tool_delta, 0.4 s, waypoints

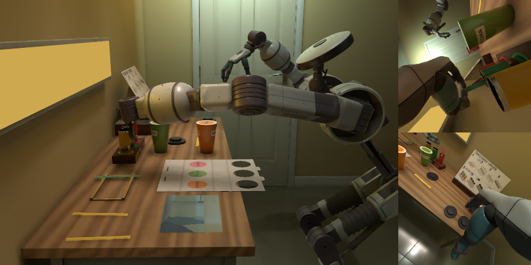R 213 249 2171, 0 100 0, -98 0 -18, 119, tips 21 -14 152, 30 130 154, 6 130 155. L -323 314 1627, -70 16 70, -69 9 -72, 0, tips 24 -43 133, 28 -69 136, 9 -55 81. Base. Camera 1359, 0 25 97, 100 1 0

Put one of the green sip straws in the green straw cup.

R500500499t500500500i500500500m500500500 L521503504500500500500t500497498i501503499m500500500 B500500500
